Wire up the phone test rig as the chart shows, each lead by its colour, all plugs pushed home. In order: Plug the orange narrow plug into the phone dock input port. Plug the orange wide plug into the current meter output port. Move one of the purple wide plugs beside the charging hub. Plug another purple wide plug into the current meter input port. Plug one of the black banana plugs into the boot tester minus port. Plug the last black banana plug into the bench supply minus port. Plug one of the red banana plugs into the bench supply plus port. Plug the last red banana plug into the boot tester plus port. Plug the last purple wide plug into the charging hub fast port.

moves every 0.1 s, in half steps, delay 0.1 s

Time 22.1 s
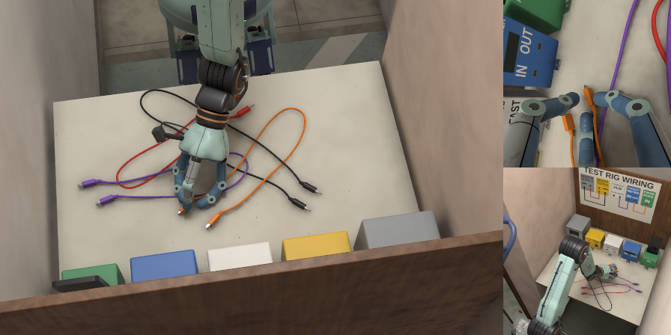C564 R465830393475564427521577561018t500483647i516507646m485508646e479708467

R500504498t500506499i495499500m504498500
R500504500t500505500i495499500m504498500
R500504500t500504500i495499500m504498500
Rt500504500i497501500m505498500
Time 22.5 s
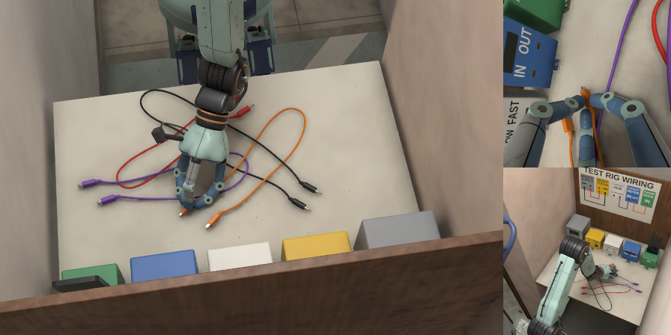C564 R464831393475564427521577561007t500490647i512505647m489505647e479708467

Rt500501499i497501499m503500499
Rt500505497i492498496m507497496
Rt500506497i490497495m508496495
hold
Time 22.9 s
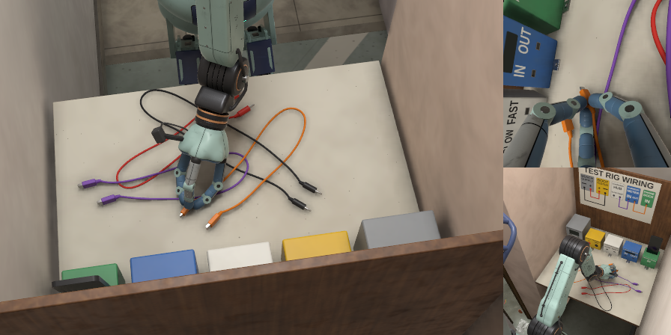C564 R464831393475564427521577561004t500492646i511504646m490504646e479708467

R502496500i491497496
R502488500
R500478500
R500472500
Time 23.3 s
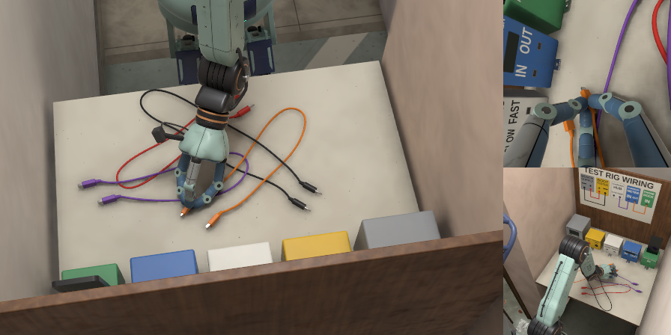C564 R465829393475564428521577561003t500493646i511504646m490504646e479706468

R500464500
R500462500
R500476500
hold
